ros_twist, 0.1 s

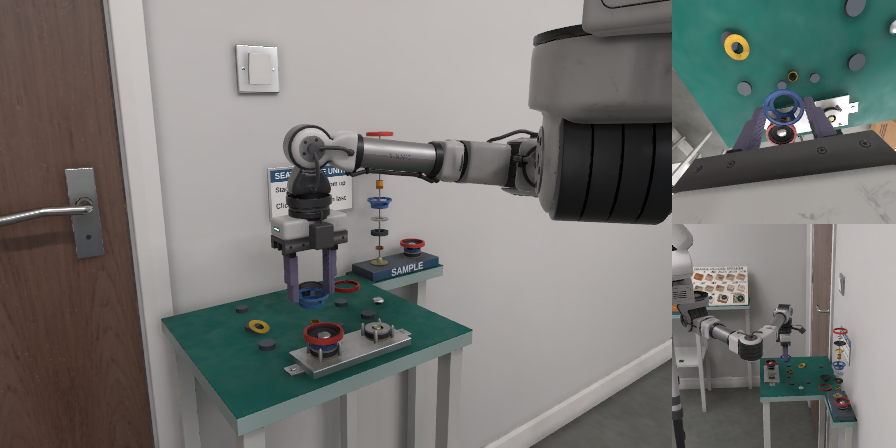R 647 -23 87, 1 0 -100, -22 -97 0, 54. Base. Camera 121 467 354, 67 -70 -22, -73 -69 -2

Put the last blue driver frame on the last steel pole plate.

twist: {linear: {x: -0.185, y: -0.135, z: -0.052}, angular: {x: 0.00, y: 0.00, z: 0.00}}
gripper: {position: 0.052}
cmd_vel: {linear: {x: 0.000, y: 0.000}, angular: {z: 0.00}}
